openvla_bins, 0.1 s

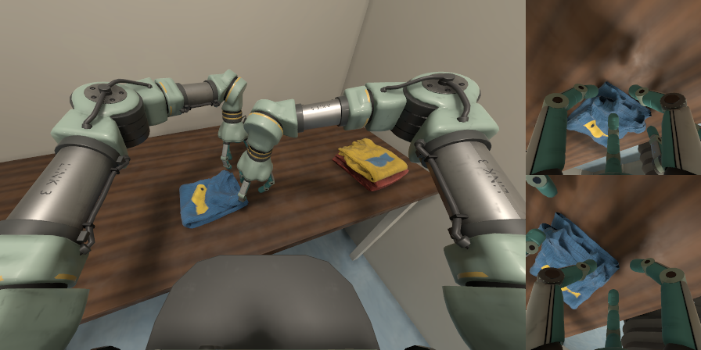R -41 42 540, -21 63 75, 57 70 -43, 56, tips 0 -36 146, 31 18 147, -31 18 147. L -102 -51 629, -6 79 61, 99 -2 13, 52, tips 0 34 147, 29 -17 147, -29 -17 146. Base. Head 0 45. Camera 1286, 0 -70 -71

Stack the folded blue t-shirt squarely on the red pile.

126 129 127 127 135 134 100 128 128 128 128 128 128 128 128 128 126 128 126 128 140 134 92 128 128 128 128 128 128 128 128 128 128 128 128 128 128
